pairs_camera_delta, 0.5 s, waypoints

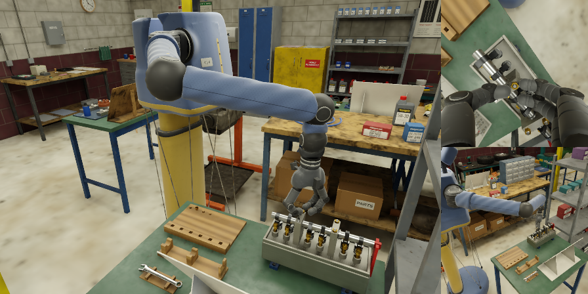R 278 219 943, 1 91 40, 94 -15 31, 13, tips 0 -18 158, 15 17 160, -15 17 160. Camera 763, -2 -91 -41

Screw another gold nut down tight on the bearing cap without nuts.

position x=+5 y=-2 z=+5 rotation rx=-0.9 ry=-51.0 rz=-22.6 grip=-1 thumb thumb_x=+0 thumb_y=+0 thumb_z=+0 index index_x=+0 index_y=+0 index_z=+0 middle middle_x=+0 middle_y=-1 middle_z=+0
